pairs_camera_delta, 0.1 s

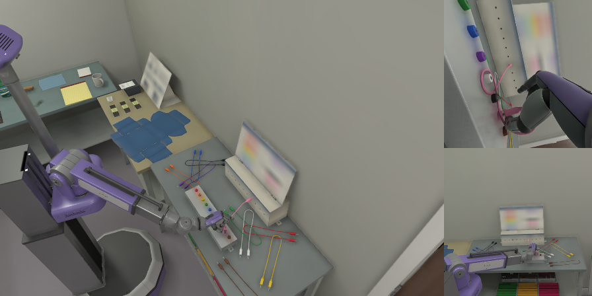R 28 380 1489, 73 58 36, 54 -82 20, 33, tips 16 14 121, 15 86 123, 7 37 86, -9 31 79, -18 32 70. Base. Camera 1392, -3 -71 -70

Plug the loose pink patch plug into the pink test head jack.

position x=-4 y=+3 z=+4 rotation rx=+1.2 ry=+0.3 rz=+0.2 grip=-3 thumb thumb_x=+0 thumb_y=-2 thumb_z=+0 index index_x=+0 index_y=-10 index_z=+0 middle middle_x=+0 middle_y=-1 middle_z=-1 ring ring_x=+0 ring_y=+0 ring_z=-1 little little_x=+0 little_y=+0 little_z=+0 | base forward=+0 left=+0 turn_left=+0.0
